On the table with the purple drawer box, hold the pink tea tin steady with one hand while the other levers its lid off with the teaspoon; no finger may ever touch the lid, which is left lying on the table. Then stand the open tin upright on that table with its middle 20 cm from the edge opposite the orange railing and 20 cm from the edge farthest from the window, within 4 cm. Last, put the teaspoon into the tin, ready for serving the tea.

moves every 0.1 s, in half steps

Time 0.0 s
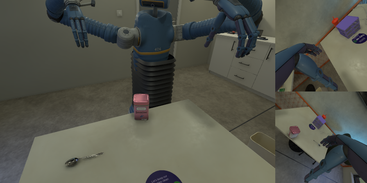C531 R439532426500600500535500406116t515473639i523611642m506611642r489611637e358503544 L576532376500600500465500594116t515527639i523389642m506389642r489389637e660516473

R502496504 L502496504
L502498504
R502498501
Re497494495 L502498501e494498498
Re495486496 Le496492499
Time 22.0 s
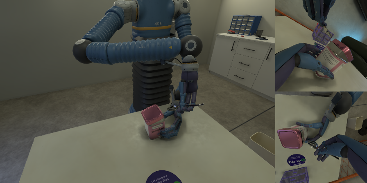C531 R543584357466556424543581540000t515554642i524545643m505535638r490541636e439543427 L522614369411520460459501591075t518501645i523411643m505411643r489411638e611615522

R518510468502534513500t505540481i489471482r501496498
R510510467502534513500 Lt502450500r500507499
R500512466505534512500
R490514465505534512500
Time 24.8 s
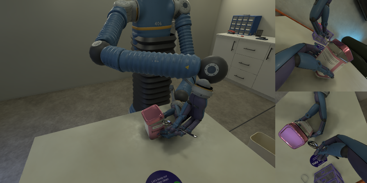C531 R530592342425552458548585521000t515555642i525545643m505535638r490542636e459544422 L522614369411520459459501591073t518499645i523411643m505411643r489411638e611615523

R491496511
R492492509
R496490507
R498486506502500501500t505535484i490473485m499494497r500497498
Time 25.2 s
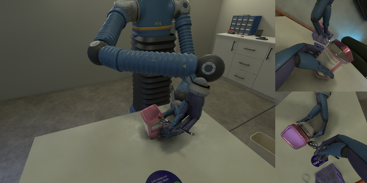C531 R529591343425552458548585520000t515555642i525545643m505535638r490541636e457544423 L522614369411520459459501591073t518499645i524411643m506411643r489411638e611615523

R500484506t506540481i489471483m499492496r500496498 Lt503451499m500519495
R501482508503498503500r500497499
R501484511503494503500i488470481m498493496r500498500
R501486511503492503500m499492495r500498499
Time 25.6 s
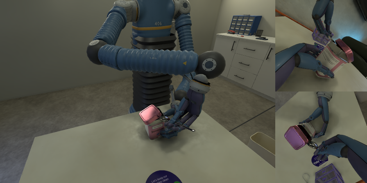C531 R529589344426551457546586523000t516555642i525544643m506535638r490542637e457543422 L522614369411520459459501591073t519499646i523411643m506411643r489411638e611615523

R502488510t504535483i489472483m499493496r500496498
R502492507502496501500t503528488i491477488m499495498r500496498
R502494504t504523491i492480490m500496499r500496498
Rt505525490r501497499
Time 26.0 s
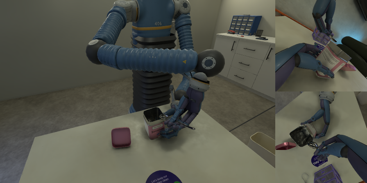C531 R529588345426551456545586525000t515553642i525545643m505535638r489542637e456543422 L522614369411520459459501591073t519499646i523411643m506411643r489411638e611615523

Ri492478488m501496498
hold
hold
R500486503500498497500t502529489i491476487m500497499 L503494503
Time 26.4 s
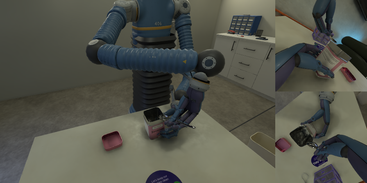C531 R529588345426551456545586525000t516552642i525546643m505534637r490542637e456543422 L522614369411520459459501591073t519499646i523411643m506411643r489411638e611615523

R500474503499494492500e484488500 L507488504
R500458506500488484500t503531488i491475486 L523482507
R499450510503484479500t502532488m499496499 L542476513
R505458515504482474500t502532487m499496498 L565480517
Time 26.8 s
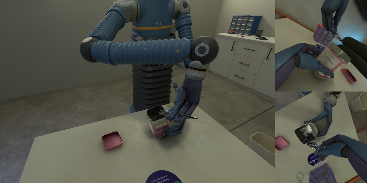C531 R529580345438561450553579531000t514554642i524546643m504535638r490542637e449540423 L528611370411521459459500591073t519499646i523411643m505411643r489411637e615614524

R510470519502480473500t504535486i490473485m500495498r500496498 L579486518
R514480523502480473500i491473485r500495498 L586494519
R513484525504480474500t508536484i490471483m501494496 L584496520e590474509
R513488525504480474500t507536483i490470482m501492495r501494497 L572504518t500451499i498534493e580474506
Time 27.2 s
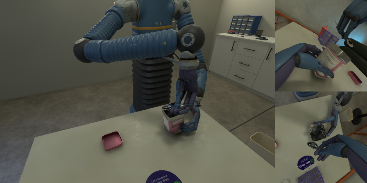C531 R533578349457571444561568540000t514556642i524545643m504535638r489542637e440542426 L544611373411521459458500591073t519499646i523411643m505411643r489411637e632612528

R513486522502480473500t507537482i489470481r501493497 L555508513e560478504
R513490525502480473500m499493496r501494497 L532514509e534486500
R513486525502480473500r501495498 L516512506t500465501i499526496m501515497r500506500e518490497
R514488523504480471500 L505508504t500489501i499509499m500505499r500502500e507494495
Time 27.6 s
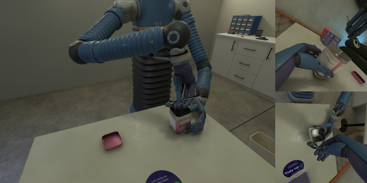C531 R538576354484579441567553552000t516555642i525545642m505534637r490541636e432545430 L552614375411521460459500591071t518497646i524411643m506411643r489411637e641609529

R514488520504482471500 L503506503t500501500i499500500m499500500r500499500e502496494
R516490522504480474500 Li499500500m499500500e500498494
R514490523504480474500 Lt501499498i499500500m500499500r500499500
R514490523502480473500 L500494503i500500501r500499500
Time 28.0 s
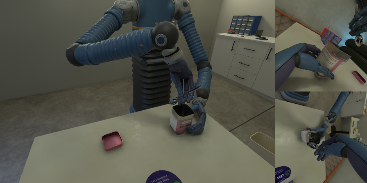C531 R542575358508581443568537563000t516555642i525545642m506534637r490542637e426549434 L552615375411521460459500591080t518502644i523407642m505408643r489409637e641609529

R514488523502480473500 L505492504t501502499i500498500m500498500r500497500
R514490523502480473500 L513490509t499510499i500494500m500493499r500491500
R514492520502480473500 L525488514t497521496i500489499m501488499r500486500
R514490520502480473500 L540488518t497523494i500487499m501486499r500486500
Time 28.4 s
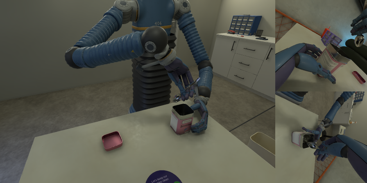C531 R546573363533578447564523573000t516555642i525545642m506534637r490542637e421554439 L556613377411521460459500591104t517517641i523398642m505398642r489398638e644609531

R516490522502480473500 L551486523t498513497i500492500m501492500
R517494520502480473500 L562478530t499503500r501497500
R514496517504480474500 L569472533
R509502514503482476500 L572468533i500501500
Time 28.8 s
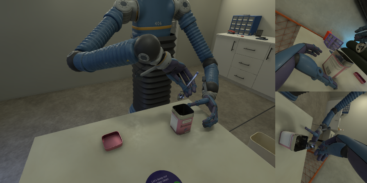C531 R550572367555571455556509583000t516555642i525545642m506534637r490542637e420560443 L570609383411521459458500591116t515524640i523393643m506393642r490392638e655605537

R505508510503484479500 L568468532
R500514506503486481500 L551474526
R499518502500488484500 L535480517
R499514502499492489500 L516488509
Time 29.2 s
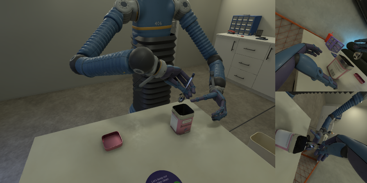C531 R551575368568563462548501588000t516555642i525545642m506534637r490542637e420566446 L580605387411521459458500591116t515524640i523393643m506393642r490392638e666601542

R502508501501494493500 L506494505
R502502501
hold
R500496503
hold
R500498503
